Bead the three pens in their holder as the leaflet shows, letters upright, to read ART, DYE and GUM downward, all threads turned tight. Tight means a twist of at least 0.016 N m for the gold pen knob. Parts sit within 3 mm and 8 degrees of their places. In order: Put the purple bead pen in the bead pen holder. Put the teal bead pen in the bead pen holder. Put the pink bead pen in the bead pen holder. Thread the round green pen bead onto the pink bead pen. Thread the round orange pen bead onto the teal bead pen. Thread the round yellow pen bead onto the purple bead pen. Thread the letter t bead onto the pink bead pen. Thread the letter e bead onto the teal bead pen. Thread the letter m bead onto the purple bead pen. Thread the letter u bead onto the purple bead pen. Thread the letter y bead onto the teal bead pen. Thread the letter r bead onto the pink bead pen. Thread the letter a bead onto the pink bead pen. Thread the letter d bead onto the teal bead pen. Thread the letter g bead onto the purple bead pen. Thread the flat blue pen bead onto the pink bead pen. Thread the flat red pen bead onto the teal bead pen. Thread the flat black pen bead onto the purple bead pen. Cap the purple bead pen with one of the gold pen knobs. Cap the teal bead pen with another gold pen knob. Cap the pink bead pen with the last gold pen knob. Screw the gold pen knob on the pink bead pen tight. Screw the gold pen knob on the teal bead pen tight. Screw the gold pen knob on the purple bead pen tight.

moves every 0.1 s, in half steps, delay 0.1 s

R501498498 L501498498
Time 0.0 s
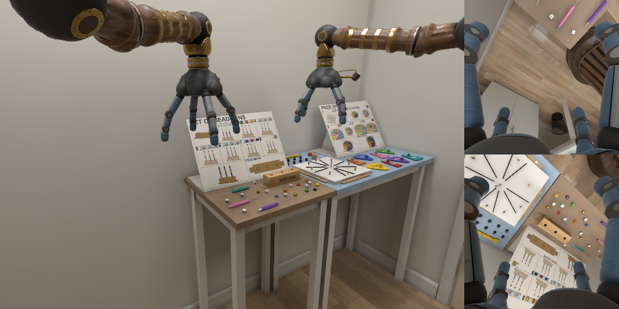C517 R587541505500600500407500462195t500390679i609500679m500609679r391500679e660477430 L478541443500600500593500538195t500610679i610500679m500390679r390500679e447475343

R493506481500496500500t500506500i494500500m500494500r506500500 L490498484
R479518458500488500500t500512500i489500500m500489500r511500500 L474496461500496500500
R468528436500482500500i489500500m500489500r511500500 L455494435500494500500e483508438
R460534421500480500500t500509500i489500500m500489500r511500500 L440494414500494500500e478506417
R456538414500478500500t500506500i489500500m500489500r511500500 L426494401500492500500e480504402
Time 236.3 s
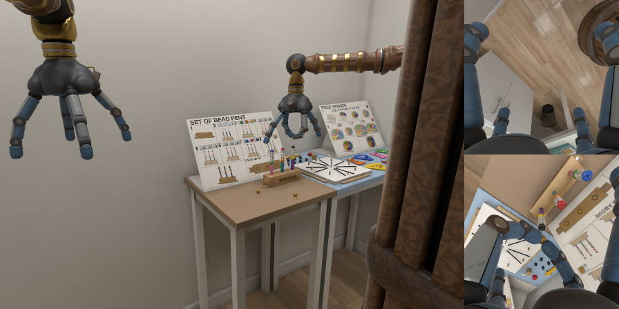C517 R563563511500600500462499592006t500488662i626500671m500513662r374500672e657484466 L411536398500600500579500561195t500610679i610500679m500390679r390500679e439456298

R501526498
R503524497
R504516499
R504512499
R501508498
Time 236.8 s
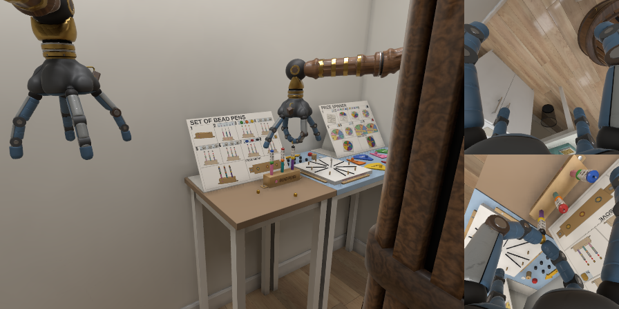C517 R563568511500600500462500593006t500488662i626500671m500513662r374500672e656486464 L411536398500600500579500561195t500610679i610500679m500390679r390500679e439456298

hold
hold
hold
Rt500501499m500498499
Rt500499500m500499500
Rm500501500
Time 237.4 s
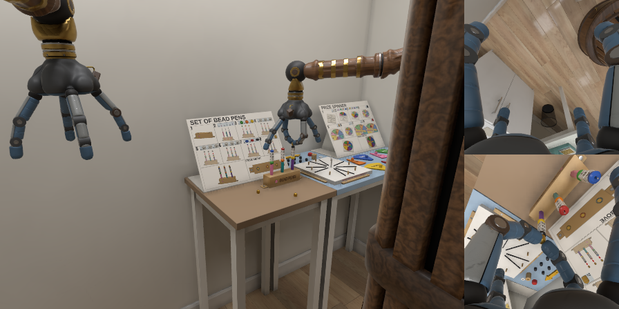C517 R562570511500600501462499593006t500487662i626500671m500513662r374500672e656486464 L411536398500600500579500561195t500610679i610500679m500390679r390500679e439456298

Rt500498500m500502500
Rt500498500m500503500
Rt500497500m500503500
Rt500495500i508500495m500505500r492500495
Ri512500492r487500492
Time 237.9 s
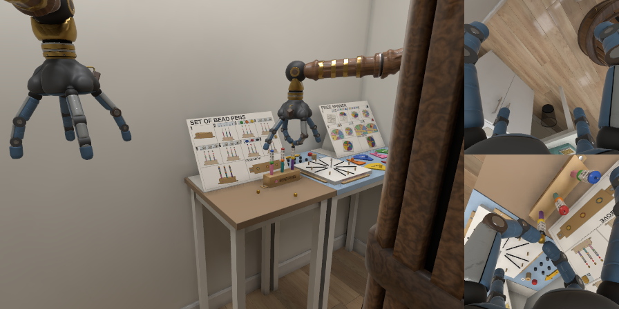C517 R562570511500600501462499593013t500484663i626500671m500517663r374500671e656486464 L411536398500600500579500561195t500610679i610500679m500390679r390500679e439456298

Rt500497500i513500492r485500489
Ri510500493r488500491
Ri508500494
Ri505500495r495500496
hold
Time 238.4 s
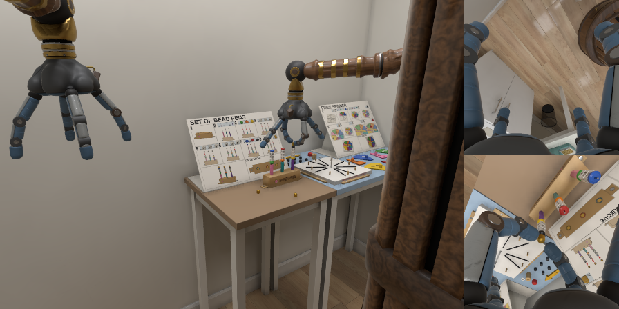C517 R562570511500600501462499593020t500480663i643500660m500520663r356500659e656486464 L411536398500600500579500561195t500610679i610500679m500390679r390500679e439456298

Ri502500498
hold
R503486497
R502464493e505488513
R499464469
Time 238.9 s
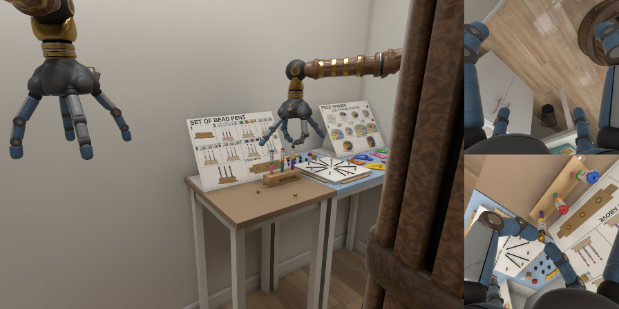C517 R562567511500600501462499593020t500480663i646500657m500520663r355500658e656486464 L411536398500600500579500561195t500610679i610500679m500390679r390500679e439456298

R494490435
R491514412
R487522406
R487524406e498522467
R490526408498498499500
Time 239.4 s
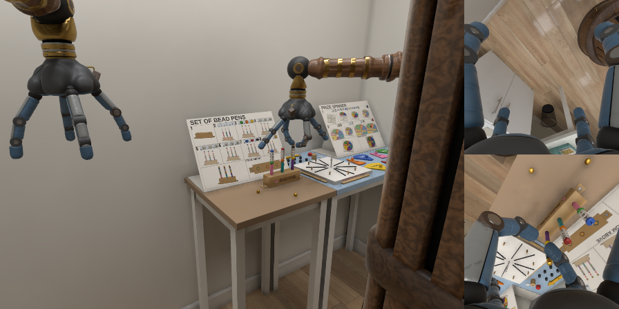C517 R559568491499600501462499593020t500480663i646500657m500520663r355500658e658490457 L411536398500600500579500561195t500610679i610500679m500390679r390500679e439456298

R492536416
R492552426
R494570444
R497582464
R500576484
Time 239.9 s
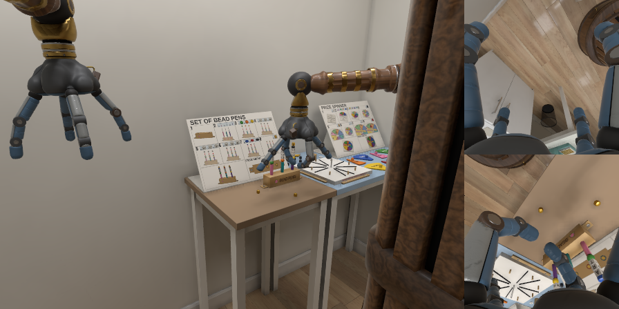C517 R557582472500600500461500592020t500480663i646500657m500520663r355500658e657496448 L411536398500600500579500561195t500610679i610500679m500390679r390500679e439456298

R502560493
R504538499
R502516500
hold
hold
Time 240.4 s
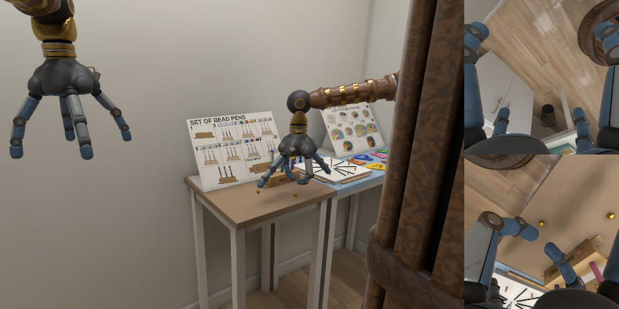C517 R557594470500600500461500592020t500480663i646500657m500520663r355500658e654498445 L411536398500600500579500561195t500610679i610500679m500390679r390500679e439456298

R501522498
R501546498
R503548497
R504536499
R502530500e490502500
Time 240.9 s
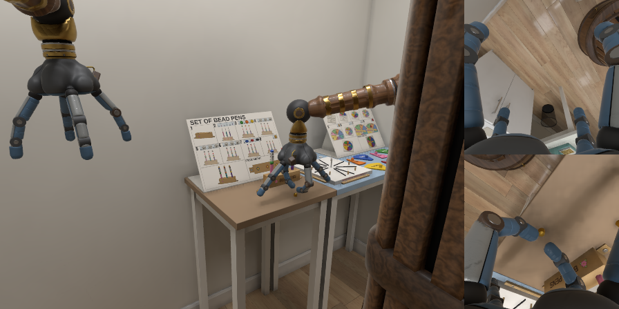C517 R557603470500600500461501592020t500480663i646500657m500520663r355500658e652500443 L411536398500600500579500561195t500610679i610500679m500390679r390500679e439456298

R502524500
R502512500
hold
R504498499
Rt500505500m500495500
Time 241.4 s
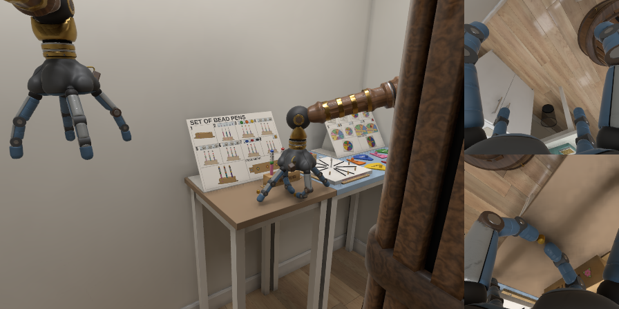C517 R556607470500600500461500592020t500480663i646500657m500520663r355500658e650500443 L411536398500600500579500561195t500610679i610500679m500390679r390500679e439456298

hold
Rt500505500
R502500500t500505500m500495500
Rt500505500m500495500
Rt500505500m500495500
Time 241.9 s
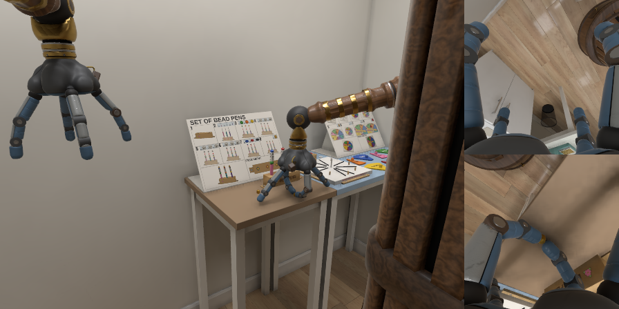C517 R556607470500600500461500592008t500487663i646500657m500514663r355500658e650500443 L411536398500600500579500561195t500610679i610500679m500390679r390500679e439456298

Rt500501499i499500501m500498498r501500500
Rt500501497i493500506m500496496r506500505
Rr508500506
Rt500504498i492500506m500495497r507500506
Ri492500506r508500506
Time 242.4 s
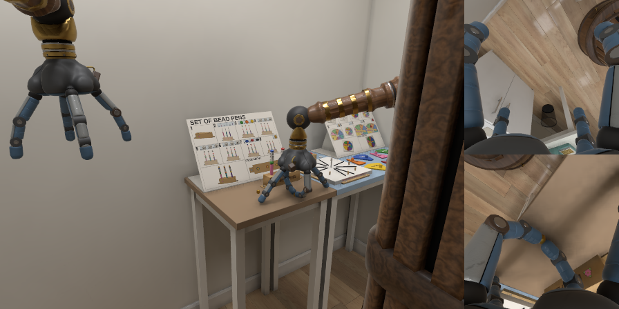C517 R556607470500600500461500592007t500487662i640500662m500513662r361500663e650500443 L411536398500600500579500561195t500610679i610500679m500390679r390500679e439457298

Ri492500506r508500505
Ri492500505r508500505
R502484500i493500505r507500505
R502458500
R502434500
